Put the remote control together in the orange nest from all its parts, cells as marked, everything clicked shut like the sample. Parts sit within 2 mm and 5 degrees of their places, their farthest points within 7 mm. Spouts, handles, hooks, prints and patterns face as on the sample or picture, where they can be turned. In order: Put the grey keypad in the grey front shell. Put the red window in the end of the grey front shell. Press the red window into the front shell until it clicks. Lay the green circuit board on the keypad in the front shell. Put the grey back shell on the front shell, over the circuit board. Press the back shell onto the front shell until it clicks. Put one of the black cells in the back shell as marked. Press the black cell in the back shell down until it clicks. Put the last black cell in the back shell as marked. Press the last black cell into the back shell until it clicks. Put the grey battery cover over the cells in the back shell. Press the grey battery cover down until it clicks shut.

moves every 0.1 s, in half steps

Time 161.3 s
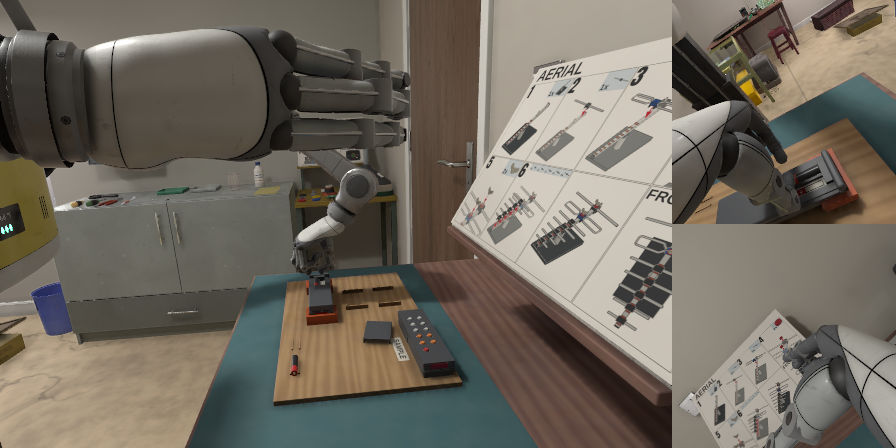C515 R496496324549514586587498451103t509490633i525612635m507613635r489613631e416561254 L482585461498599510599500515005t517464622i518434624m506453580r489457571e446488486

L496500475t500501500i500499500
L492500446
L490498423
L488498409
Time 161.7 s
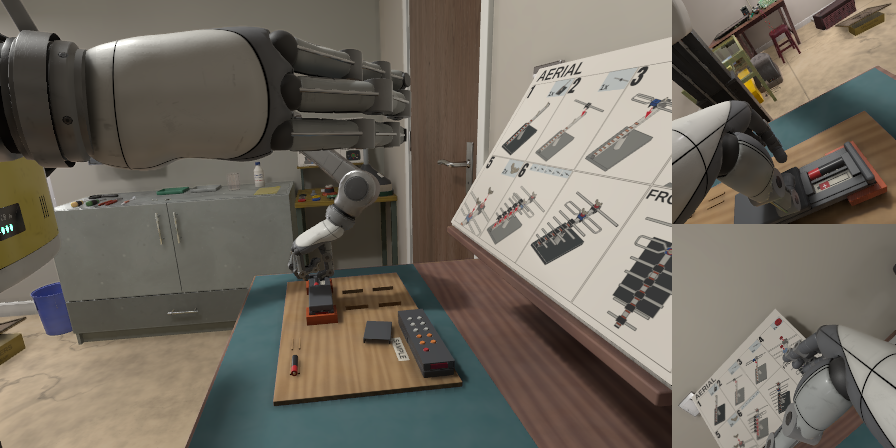C515 R496496324549514586587498451103t509490633i525612635m507613635r489613631e416561254 L481585451498599511599500515006t517465622i519433624m506453580r489457571e449488482

L489498403
L489498401e525504441
L487498403
L487498403
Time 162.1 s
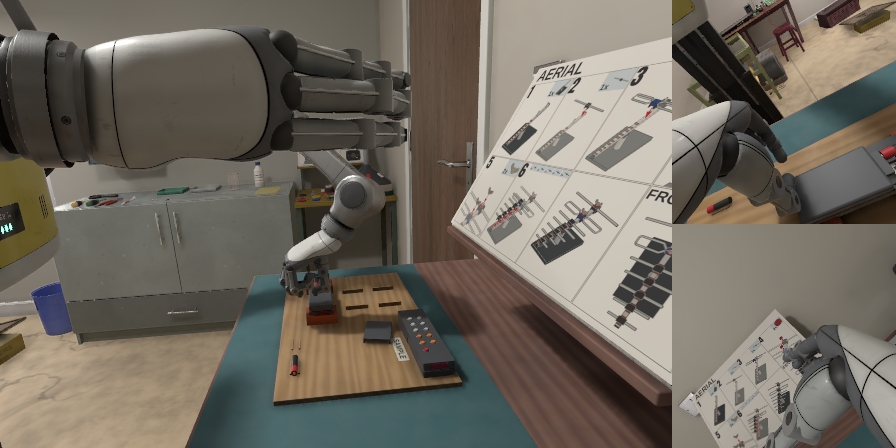C515 R496496324549514586587499451103t509490633i525612635m507613635r489613631e416561255 L479585429498599511599500515006t517465622i519433624m506453580r489457571e454489470

L489500403
L489502403500498498500
L487502403
L486502405
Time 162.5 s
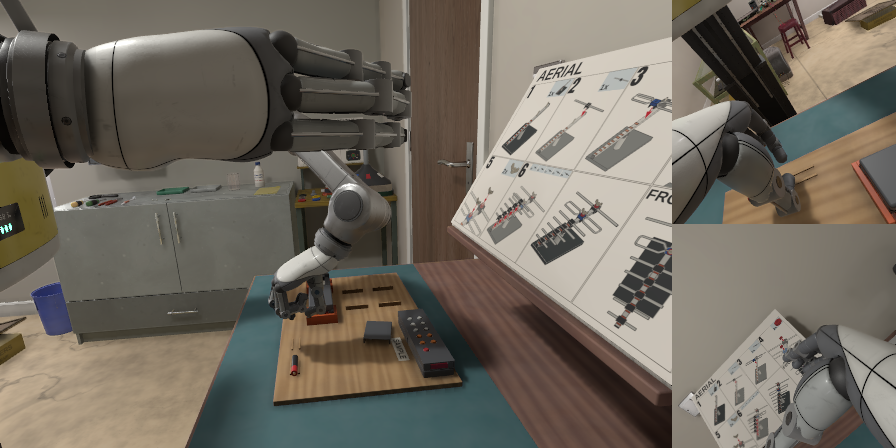C515 R496496324549514586587499451103t509490633i525612635m507613635r489613631e416561255 L478585407499599512599500515006t517465622i519433624m506453580r489457571e458492456

L489504415
L490506432
L493508454
L494508473
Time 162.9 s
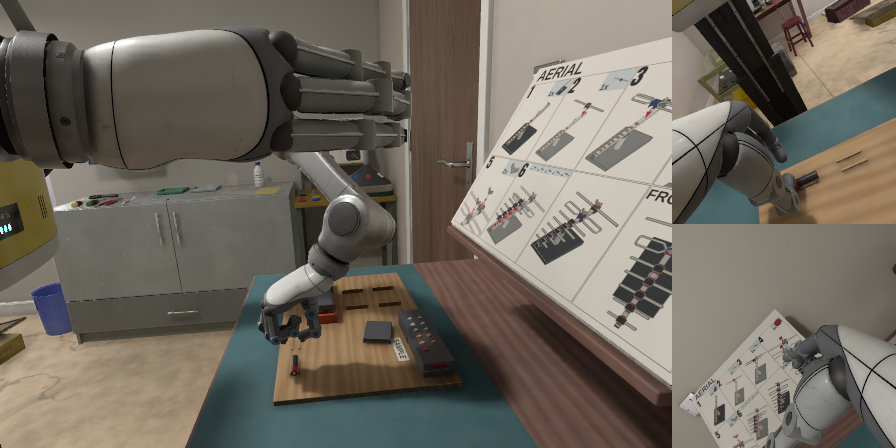C515 R496496324549514586587499451103t509490633i525612635m507613635r489613631e417560255 L476587391499599512599500515007t517465622i519433624m506453580r489457571e459496445

hold
L496500499
L498498502
hold
L498500502
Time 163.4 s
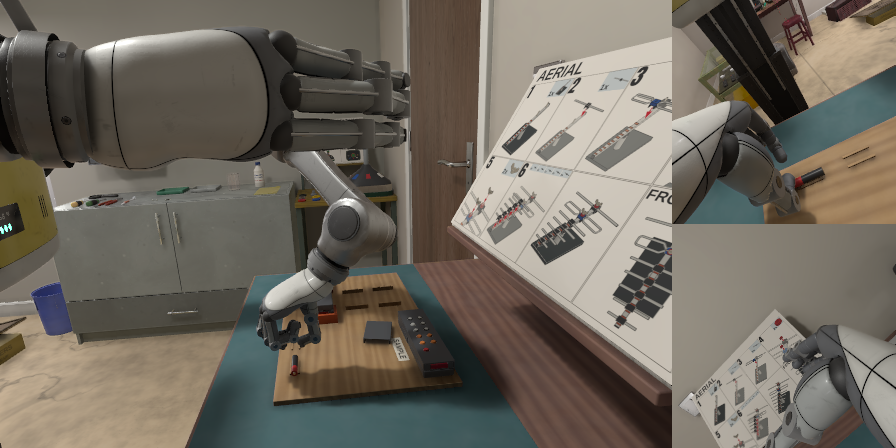C515 R496496324549514586587498451103t509490633i525612635m507613635r489613631e416560255 L476587390499599511599499515007t517465622i519433624m506453580r489457571e460496444

L496514510
L496530516500500502500
L496536516
L496534512
